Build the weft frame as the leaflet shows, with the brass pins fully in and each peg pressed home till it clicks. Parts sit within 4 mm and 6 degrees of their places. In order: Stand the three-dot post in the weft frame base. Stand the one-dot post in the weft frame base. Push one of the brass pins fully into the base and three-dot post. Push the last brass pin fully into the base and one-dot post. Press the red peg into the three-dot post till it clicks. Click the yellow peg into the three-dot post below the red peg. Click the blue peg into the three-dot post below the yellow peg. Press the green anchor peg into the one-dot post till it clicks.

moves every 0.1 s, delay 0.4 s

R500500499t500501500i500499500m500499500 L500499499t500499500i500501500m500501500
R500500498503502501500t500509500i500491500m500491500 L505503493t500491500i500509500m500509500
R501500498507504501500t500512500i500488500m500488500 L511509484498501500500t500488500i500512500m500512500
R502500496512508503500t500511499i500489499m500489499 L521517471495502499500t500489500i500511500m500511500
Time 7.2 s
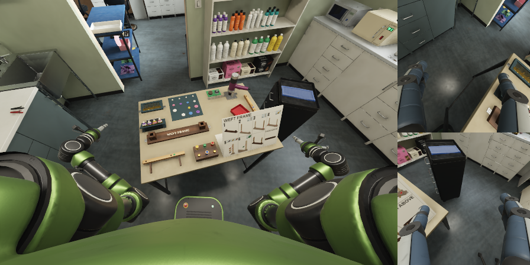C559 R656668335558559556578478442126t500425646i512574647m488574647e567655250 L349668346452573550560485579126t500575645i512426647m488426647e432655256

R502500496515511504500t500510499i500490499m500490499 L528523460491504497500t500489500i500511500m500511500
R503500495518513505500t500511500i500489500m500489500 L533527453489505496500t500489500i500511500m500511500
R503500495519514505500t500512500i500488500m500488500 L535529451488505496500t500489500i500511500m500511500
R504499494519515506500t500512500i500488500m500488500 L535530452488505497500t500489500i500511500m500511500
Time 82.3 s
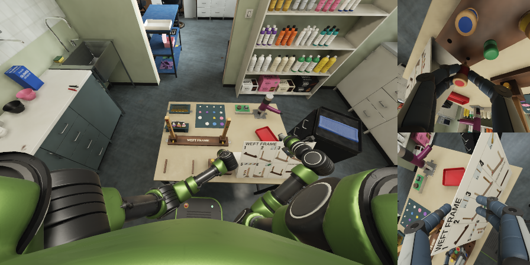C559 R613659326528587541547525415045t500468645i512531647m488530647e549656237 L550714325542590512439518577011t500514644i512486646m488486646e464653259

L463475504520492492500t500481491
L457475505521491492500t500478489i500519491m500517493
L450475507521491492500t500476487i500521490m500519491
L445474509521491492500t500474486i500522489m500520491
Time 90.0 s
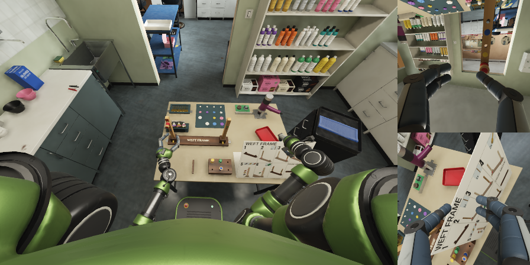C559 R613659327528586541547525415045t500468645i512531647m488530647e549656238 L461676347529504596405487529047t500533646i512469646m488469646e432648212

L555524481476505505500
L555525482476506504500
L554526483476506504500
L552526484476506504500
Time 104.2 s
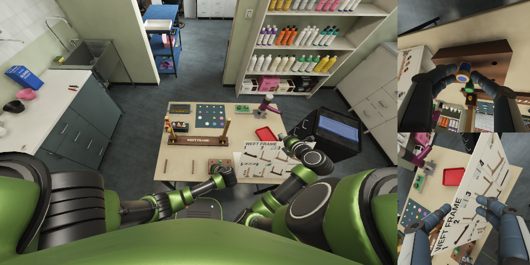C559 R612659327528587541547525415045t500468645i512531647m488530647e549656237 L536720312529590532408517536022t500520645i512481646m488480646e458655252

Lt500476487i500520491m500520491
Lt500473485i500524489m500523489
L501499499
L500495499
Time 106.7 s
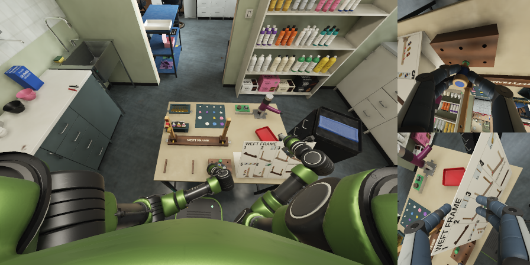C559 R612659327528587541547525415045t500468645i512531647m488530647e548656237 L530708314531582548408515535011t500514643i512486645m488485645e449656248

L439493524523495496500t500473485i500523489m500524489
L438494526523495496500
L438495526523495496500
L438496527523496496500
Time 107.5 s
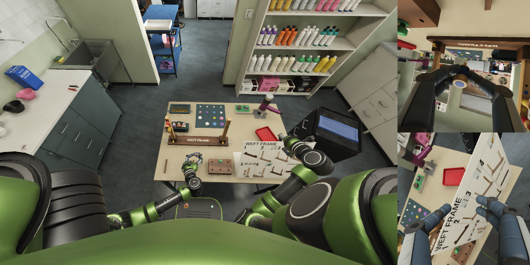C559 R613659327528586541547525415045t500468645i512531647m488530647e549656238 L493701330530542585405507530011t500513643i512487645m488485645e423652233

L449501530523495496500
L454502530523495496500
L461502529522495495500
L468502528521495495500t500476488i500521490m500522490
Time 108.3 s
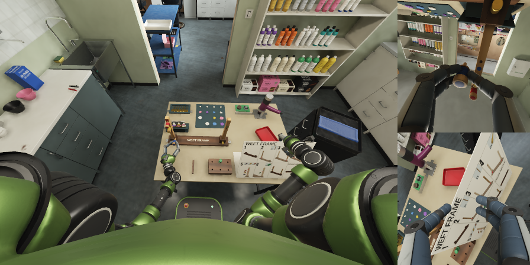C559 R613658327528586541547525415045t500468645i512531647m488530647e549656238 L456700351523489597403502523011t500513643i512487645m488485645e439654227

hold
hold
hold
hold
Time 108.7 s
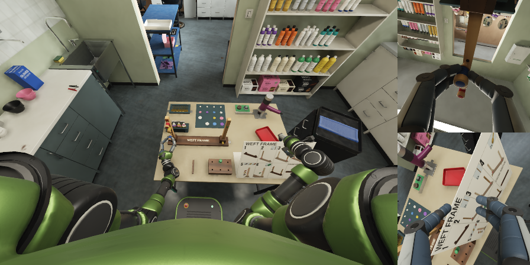C559 R613659327528587541547525415045t500468645i512531647m488530647e549656237 L450700358518471594402502520011t500514644i512487645m488485645e444656241

hold
L500500501500497500500
L501501503499495500500
L501500506
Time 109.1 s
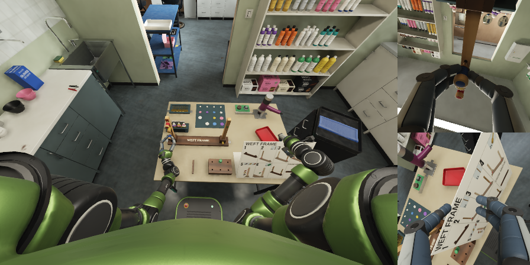C559 R613659327528586541547525415045t500468645i512531647m488530647e549656237 L449700359518470594402502519011t500514644i512487645m488485645e445656243

L501500509
L500500511
L500500513
L500499514
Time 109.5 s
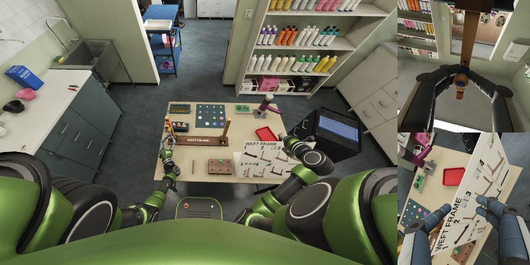C559 R613659327528587541547525415045t500468645i512531647m488530647e549656237 L449700360515470594401502516011t500514644i512487645m488485645e445656244

L500499515t500480491i500517493m500517493
L500499515t500477488i500519491m500520491
L500499516t500474486i500521489m500522489
L500500513t500472483i500522489m500522490
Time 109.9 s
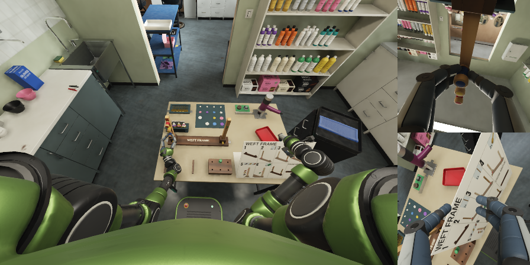C559 R613659327528586541547525415045t500468645i512531647m488530647e549656238 L450700364514471595401502515011t500514644i512487645m488486645e446656248

L500500511i500522490
L500500506t500473484
L500500500
L500500497
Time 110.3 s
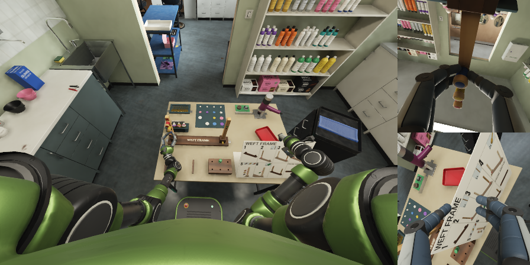C559 R613658327528586542547525415045t500468645i512531647m488530647e549656239 L449700368514470595401502515010t500513643i512486645m488485645e446656253

L500500495
L500500497
L500500499
hold
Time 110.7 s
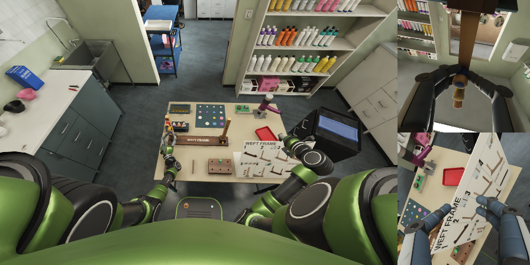C559 R613658327528586541547525415045t500468645i512531647m488530647e549656238 L449700367514471595401502515010t500513643i512486645m488485645e446656252

L500500500
hold
Lt500478489i500519492m500519492
Lt500479490i500518493m500518493
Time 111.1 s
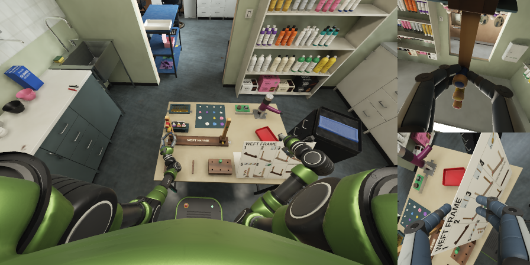C559 R613659327528587541547525415045t500468645i512531647m488530647e549656238 L449700366514471595401502515010t500513643i512486645m488485645e446656250

Lt500476487i500520491m500521491
Lt500473484i500523489m500523489
hold
Lt500486494i500512496m500512496
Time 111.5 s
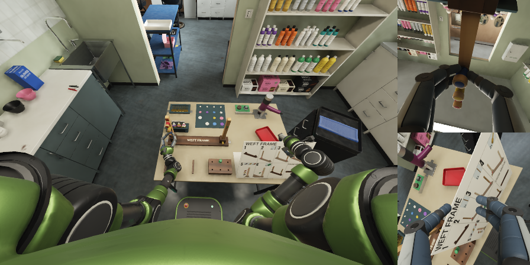C559 R613659327528586541547525415045t500468645i512531647m488530647e549656238 L450700367514471595401502515011t500513643i512486645m488485645e446656250

Lt500501500i500500501m500500501
Lt500502500i500499500m500499500
Lt500502500i500497500m500498500
L500499500t500503500i500496500m500497500
Lt500508501i500490500m500492500
Lt500515502i500485501m500485500
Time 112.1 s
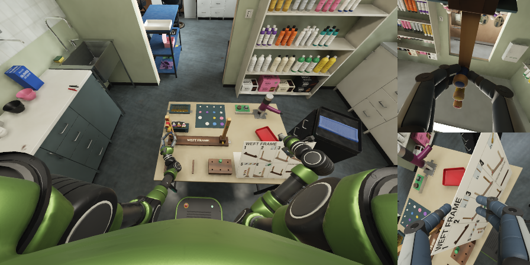C559 R613659327528586541547525415045t500468645i512531647m488530647e549656238 L450700366514471595401502515013t500515643i512486646m488484646e446656250

Lm500489500
L500499495
L499499490t500504500
L500499479499500501500
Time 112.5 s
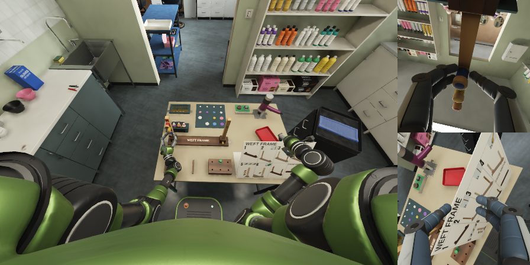C559 R613659327528587541547525415045t500468645i512531647m488530647e549656237 L450700367514471595401502515026t500521644i512479646m488478646e446656250

L502498466497501502500
L506498461493503504500
L512498465489505507500
L519497472485507509500
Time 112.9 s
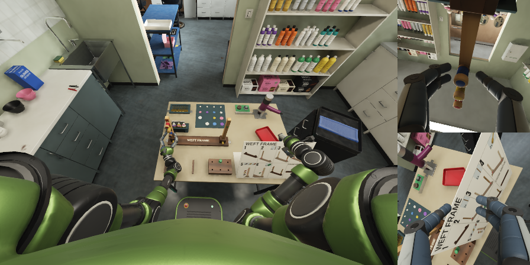C559 R613659326528587541547525415045t500468645i512531647m488530647e549656237 L450700365514471595401502515046t500532645i512469646m488469646e446656249

L525497477483508510500
L531496479482509511500
L536497480481509511500
L540497480481509512500
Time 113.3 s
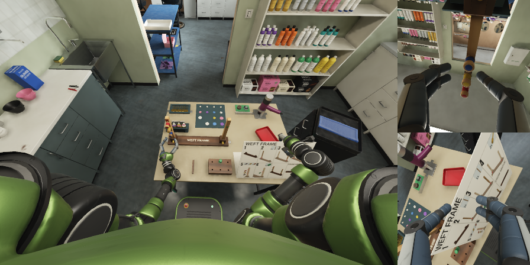C559 R613658327528586541547525415045t500468645i512531647m488530647e549656238 L452700354518481596402498518047t500532645i512469646m488469646e442655235

L543498480481508512500
L547498481482508512500
L550499482481509511500
L552500482481509511500
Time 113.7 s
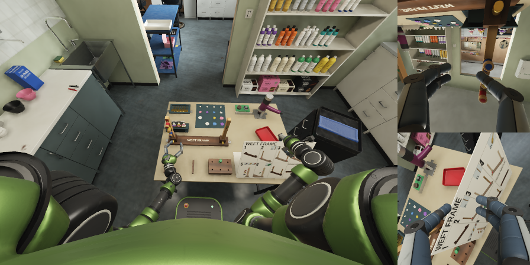C559 R613659327528586541547525415045t500468645i512531647m488530647e549656238 L463699347528505596405491529047t500533645i512469646m488469646e435652223

L553500482481509511500
L555501483481509512500
L555501484481509512500
L555502485481509511500
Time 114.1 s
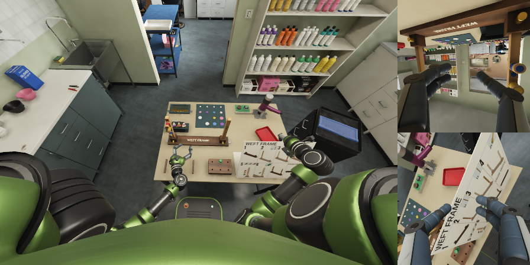C559 R613658327528586541547525415045t500468645i512531647m488530647e549656238 L480699341535529589409487540047t500533645i512469646m488469646e426651223

L554503486481509511500
L553504487480509511500
L551504487480509512500
L548505488480508512500
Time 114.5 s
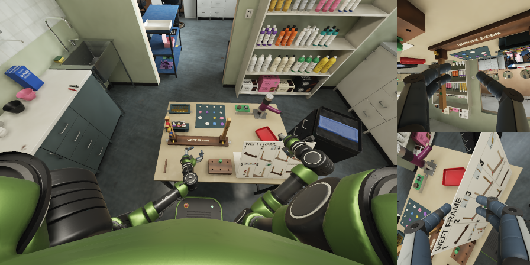C559 R613659327529586541547525415045t500468645i512531647m488530647e549656238 L498700335537553576416485551047t500533645i512469646m488469646e425653231

L545506490481508511500
L541508491481508511500
L536509493481509511500
L531510494481508511500
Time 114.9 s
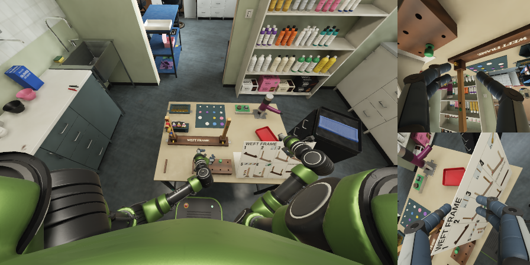C559 R613659327528586541547525415045t500468645i512531647m488530647e549656238 L516702330536573558423487563047t500533645i512469646m488469646e435655240

L525511495482508510500
L519511496485506509500
L513512497489505506500
L507510498493503504500
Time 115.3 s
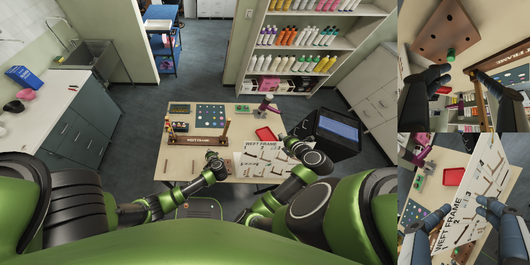C559 R612659327528587541547525415045t500468645i512531647m488530647e549656237 L530706327529588537431493572047t500533645i512469646m488469646e449656249

L503507498496502502500
hold
L500501499
hold
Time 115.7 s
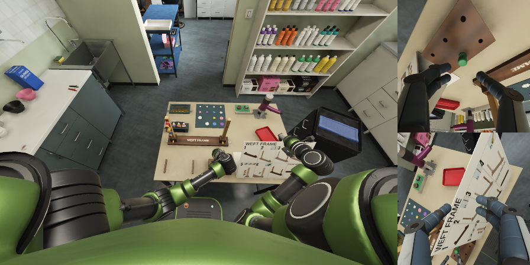C559 R612659327528587541547525415045t500468645i512531647m488530647e548656237 L536710326522595520437499577047t500533645i512469646m488469646e460654256

hold
L498509499t500496500i500504500m500504500
L498517499t500489500i500512500m500511500
L498521499t500488500i500512500m500511500
L498519499t500488500i500512500m500511500
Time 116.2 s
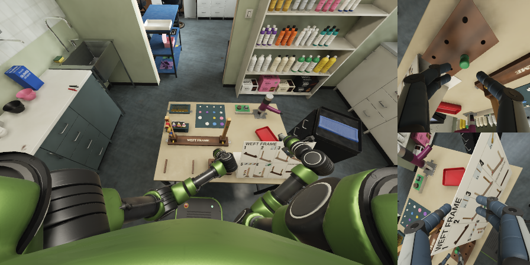C559 R612659327528587541547525415045t500468645i512531647m488530647e549656237 L537712326521596517438500578047t500533645i512469646m488469646e462654257

L498513499t500489500i500511500m500511500
L499508499t500497499i500503499m500503499
Lt500486494i500511496m500511496
Lt500476487i500519491m500518492
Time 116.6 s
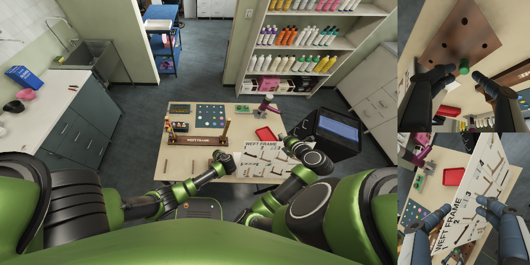C559 R612659327528587541547525415045t500468645i512531647m488530647e549656237 L537717326521596517437500578027t500522645i512479647m488478646e462654257

Lt500470482i500525488m500523489
Lm500523489
Lt500473485i500525488m500524489
L499499499
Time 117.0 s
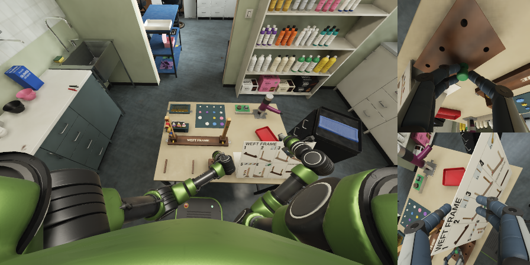C559 R613659327528587541547525415045t500468645i512531647m488530647e549656237 L537720326521596517437500578012t500515644i512485646m488485645e463654258

L499496499
L499491499
L499485499
L499480499
L499481499
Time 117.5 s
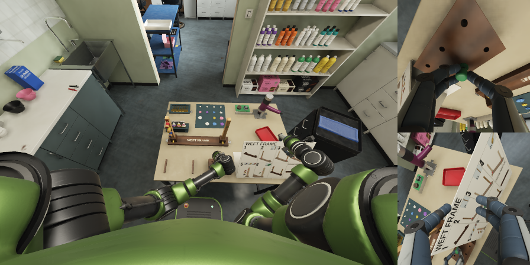C559 R613659327528587541547525415045t500468645i512531647m488530647e549656237 L537720326521596517438500578010t500513643i512486646m488485645e463654258

L499484499
L499490499
hold
hold
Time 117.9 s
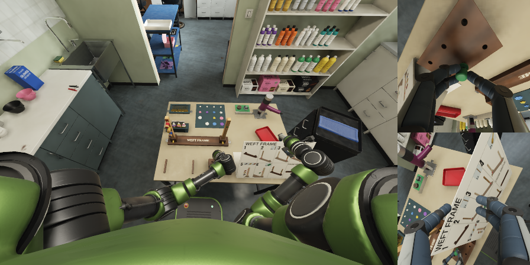C559 R612659327528587541547525415045t500468645i512531647m488530647e549656237 L537716326522596517437500578010t500513643i512486646m488485645e462654257

hold
Lt500474486
hold
L499496499502501501500
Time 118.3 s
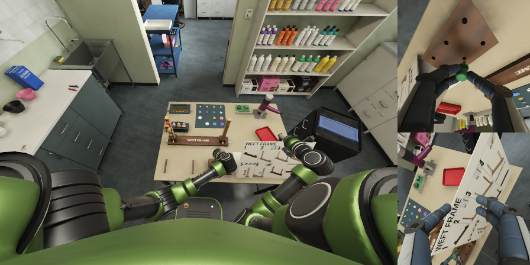C559 R612659327528587541547525415045t500468645i512531647m488530647e549656237 L537712326522596517437500578010t500513643i512486646m488485645e462654257

L500489500506502502500
L501483501511505504500
L501481502516506505500
L502480503520508507500
L502481504522508507500
L504481506522509507500
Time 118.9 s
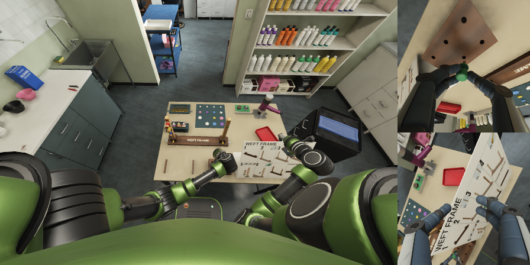C559 R612659326528587541547525415045t500468645i512531647m488530647e549656237 L537711326521596519438498579010t500513643i512486646m488486645e462654257

L504482508522508507500
L504482510522508508500
L504483511522508508500
L505483512522509508500
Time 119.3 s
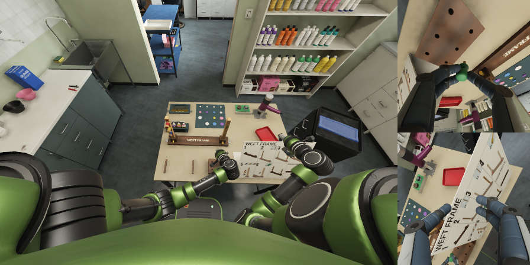C559 R612659327528587541547525415045t500468645i512531647m488530647e549656237 L537704328516591537446477581010t500513643i512486646m488486645e460655254

L505484513522509507500
L505485514522509507500t500475487m500525488
L505486515522509507500
L504486515523509507500
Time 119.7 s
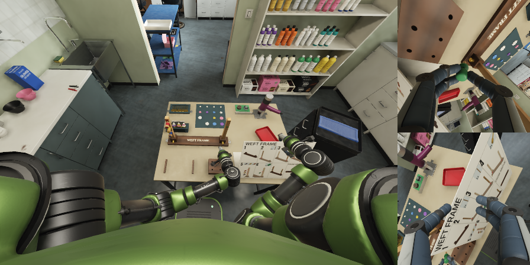C559 R612659327528587541547525415045t500468645i512531647m488530647e549656237 L539698332512581558457452576010t500513643i512486646m488486645e460655253

L504487516523508508500
L504489516522508508500
L504490517522508508500
L503491518522509507500
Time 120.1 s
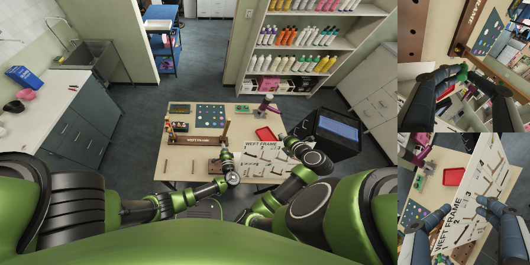C559 R612659327528587541547525415045t500468645i512531647m488530647e549656238 L541693337513565575470430565010t500513643i512486645m488486645e460655253

L503491518522509507500
L502493518522509507500
L502495517521508507500
L502497516518507506500
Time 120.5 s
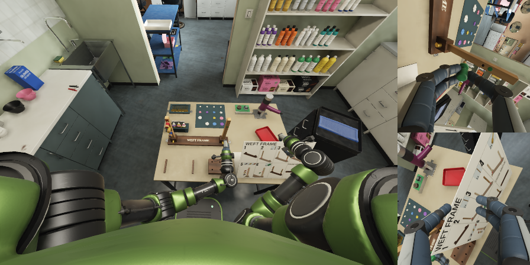C559 R612659327528587541547525415045t500468645i512531647m488530647e549656237 L543688343515545588483413547010t500513643i512486645m488486645e461655254

L501497515514506505500
L500498512509504503500
L500498507
L499499503
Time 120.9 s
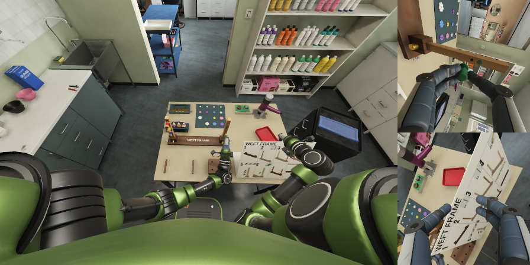C559 R612659327528587541547525415045t500468645i512531647m488530647e549656237 L544686350522523595494403524010t500513643i512486645m488486645e463654256

hold
hold
hold
L499499501501500500500
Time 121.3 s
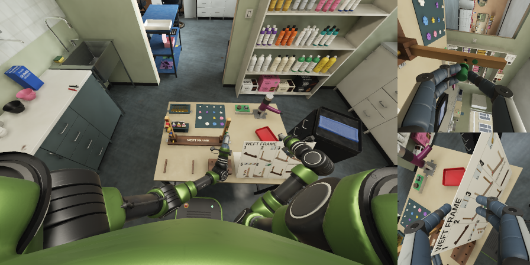C559 R612659326528587541547525415045t500468645i512531647m488530647e548656237 L545685355526512596500401512010t500513643i512486645m488486645e466653260

L498499503502500500500
L498499507
L499499510
L499499512t500475487i500525487m500525487
L499500513
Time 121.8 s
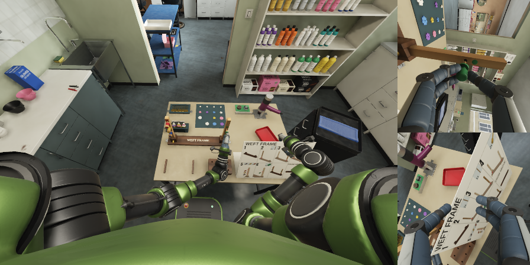C559 R612659327528587541547525415045t500468645i512531647m488530647e549656237 L545685355526511596500401511010t500513643i512486645m488486645e467653260

L499500514
L499499516
L499499517
L499499517
